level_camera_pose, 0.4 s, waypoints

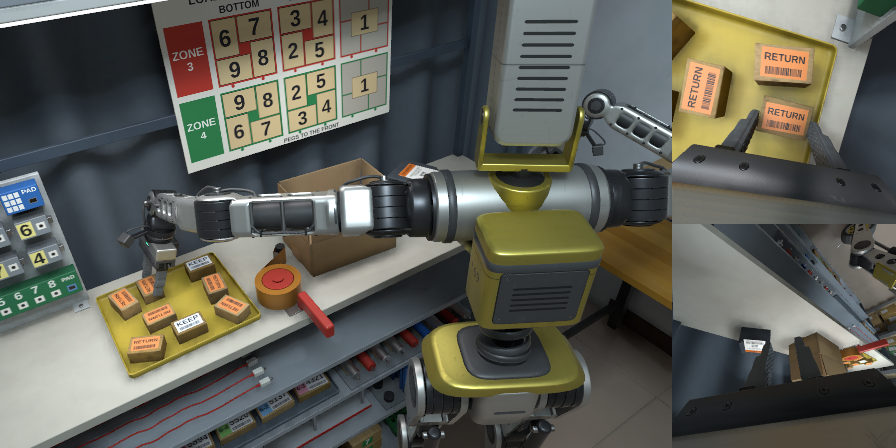R 454 678 1170, -56 81 16, -13 11 -99, 30. L -463 854 964, -28 94 -20, -57 0 82, 67. Base. Camera 890, -2 59 81, 100 3 0
R614670542444581516487511401030 L384713491472594480443500582067 B500500500

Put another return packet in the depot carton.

L386697492471594482447500584065
